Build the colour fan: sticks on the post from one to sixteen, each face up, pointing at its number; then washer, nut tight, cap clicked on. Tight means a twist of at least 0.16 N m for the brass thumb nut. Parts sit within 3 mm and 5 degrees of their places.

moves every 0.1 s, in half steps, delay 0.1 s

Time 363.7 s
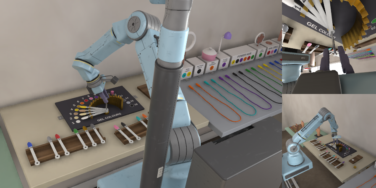C534 R480695526547588497506500600022e511597502

R482474422500538502500
R482502416502548502500
R480516416502552502500
R480522416500552502500
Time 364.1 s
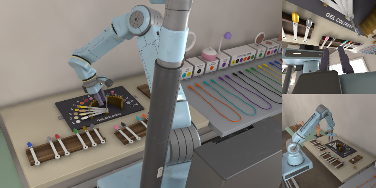C534 R476690510543589485535499594022e512590496

R479530420500550502500e497506505
R480534422502550502500e496510507
R482536424502550502500
R483536431501546504500
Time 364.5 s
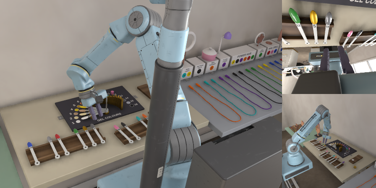C534 R472696492533590471568499574022e511591496

R484536441502540502500
R490534451500532502500
R495534460500522502500
R500530471500514502500
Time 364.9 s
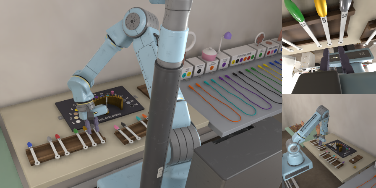C534 R469704480522591464585500552022e509593497

R502522484
R504512493
hold
R500502500
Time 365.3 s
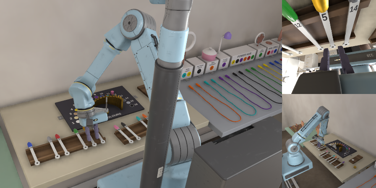C534 R469708476520591463587500549022e507595498

hold
R500500500
R503500497498500498500
R507504487497500497500
